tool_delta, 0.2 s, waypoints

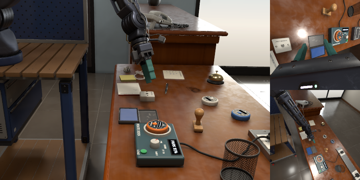R 68 340 1023, 30 84 -45, 16 -51 -84, 58. Camera 1209, 1 36 93, 100 -3 0

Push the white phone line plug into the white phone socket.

R518448472500492470495
